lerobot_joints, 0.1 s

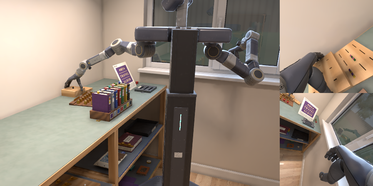R joints 99 63 -42 107 99 -105 -37, 322 -414 291, 14 0 -99, 78 62 11, 50, tips 15 14 124, 21 79 125, 4 79 125, -13 80 122, -27 82 109. L joints 42 85 128 38 -111 -26 -12, 421 761 40, 0 1 -100, -37 -93 -1, 96, tips 12 22 118, 21 -113 120, 4 -113 121, -13 -112 120, -28 -106 101. Torso joints 633. Base. Camera -1564 209 590, 96 2 -28, 2 -100 2
{"right_j1.pos": 98.8, "right_j2.pos": 62.6, "right_j3.pos": -42.4, "right_j4.pos": 106.6, "right_j5.pos": 98.8, "right_j6.pos": -104.5, "right_j7.pos": -37.0, "right_grip.pos": 52, "right_thumb_x.pos": 14.5, "right_thumb_y.pos": 14.4, "right_thumb_z.pos": 124.0, "right_index_x.pos": 20.9, "right_index_y.pos": 78.9, "right_index_z.pos": 125.3, "right_middle_x.pos": 4.3, "right_middle_y.pos": 79.5, "right_middle_z.pos": 125.0, "right_ring_x.pos": -12.7, "right_ring_y.pos": 80.3, "right_ring_z.pos": 121.5, "right_little_x.pos": -27.2, "right_little_y.pos": 82.0, "right_little_z.pos": 109.2, "left_j1.pos": 41.9, "left_j2.pos": 85.1, "left_j3.pos": 128.3, "left_j4.pos": 38.2, "left_j5.pos": -111.0, "left_j6.pos": -26.1, "left_j7.pos": -12.4, "left_grip.pos": 100, "left_thumb_x.pos": 12.4, "left_thumb_y.pos": 22.4, "left_thumb_z.pos": 117.5, "left_index_x.pos": 20.6, "left_index_y.pos": -112.9, "left_index_z.pos": 119.7, "left_middle_x.pos": 3.8, "left_middle_y.pos": -112.5, "left_middle_z.pos": 121.4, "left_ring_x.pos": -12.7, "left_ring_y.pos": -112.2, "left_ring_z.pos": 119.6, "left_little_x.pos": -27.8, "left_little_y.pos": -105.8, "left_little_z.pos": 101.3, "t1.pos": 632.6, "forward.pos": 0.0, "left.pos": 0.0, "turn_left.pos": 0.0}

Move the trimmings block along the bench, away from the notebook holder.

{"right_j1.pos": 98.8, "right_j2.pos": 62.6, "right_j3.pos": -42.4, "right_j4.pos": 106.6, "right_j5.pos": 98.8, "right_j6.pos": -104.5, "right_j7.pos": -36.9, "right_grip.pos": 52, "right_thumb_x.pos": 14.7, "right_thumb_y.pos": 14.1, "right_thumb_z.pos": 124.0, "right_index_x.pos": 20.8, "right_index_y.pos": 79.6, "right_index_z.pos": 125.0, "right_middle_x.pos": 4.3, "right_middle_y.pos": 79.4, "right_middle_z.pos": 124.8, "right_ring_x.pos": -12.8, "right_ring_y.pos": 80.2, "right_ring_z.pos": 121.5, "right_little_x.pos": -27.3, "right_little_y.pos": 82.4, "right_little_z.pos": 108.8, "left_j1.pos": 41.8, "left_j2.pos": 84.9, "left_j3.pos": 128.2, "left_j4.pos": 37.7, "left_j5.pos": -111.2, "left_j6.pos": -26.5, "left_j7.pos": -11.9, "left_grip.pos": 100, "left_thumb_x.pos": 11.3, "left_thumb_y.pos": 3.3, "left_thumb_z.pos": 122.6, "left_index_x.pos": 21.7, "left_index_y.pos": -93.9, "left_index_z.pos": 125.1, "left_middle_x.pos": 4.4, "left_middle_y.pos": -105.1, "left_middle_z.pos": 122.6, "left_ring_x.pos": -11.4, "left_ring_y.pos": -98.6, "left_ring_z.pos": 123.5, "left_little_x.pos": -28.4, "left_little_y.pos": -107.4, "left_little_z.pos": 100.1, "t1.pos": 632.5, "forward.pos": 51.0, "left.pos": -19.3, "turn_left.pos": 0.0}
